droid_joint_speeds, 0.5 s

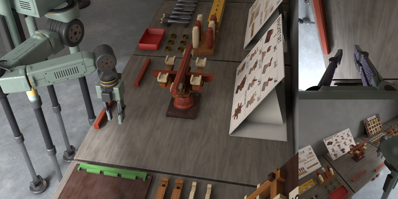R joints 93 89 -86 139 -87 93 -59, 517 -122 61, 0 1 -100, 96 28 0, 33. Torso joints 586. Base. Camera 1242 -910 939, -46 64 -61, 84 53 -8

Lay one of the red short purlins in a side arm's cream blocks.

[0.00, 0.00, 0.00, 0.00, 0.00, 0.00, 0.00, 0.73, 0.000, -0.100, 0.058, -0.003]
